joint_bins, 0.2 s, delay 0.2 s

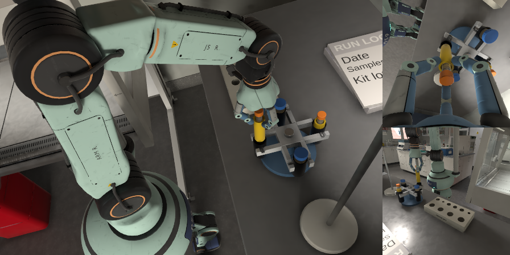R joints -22 -1 121 -3 53 24, 333 130 231, 0 0 -100, 100 -1 0, 24, tips 0 -20 147, 17 10 147, -18 10 146. Torso joints 292. Base. Camera 242 -296 874, -11 57 -82, 97 -13 -22

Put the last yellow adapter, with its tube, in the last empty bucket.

128 130 131 128 123 129 16 128 128 128 128 128 128 128 128 128 128 128 128 128
